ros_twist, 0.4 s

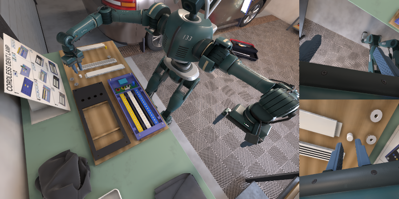R 567 -359 903, -1 0 -100, 97 26 0, 26. L 352 479 1101, 0 0 -100, 0 -100 0, 110. Base. Camera 748 365 1564, -47 -34 -82, -71 69 12

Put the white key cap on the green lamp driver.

right_twist: {linear: {x: 0.001, y: -0.006, z: -0.033}, angular: {x: 0.00, y: 0.00, z: 0.00}}
right_gripper: {position: 0.026}
left_twist: {linear: {x: 0.000, y: 0.000, z: 0.000}, angular: {x: 0.00, y: 0.00, z: 0.00}}
left_gripper: {position: 0.110}
cmd_vel: {linear: {x: 0.000, y: 0.000}, angular: {z: 0.000}}
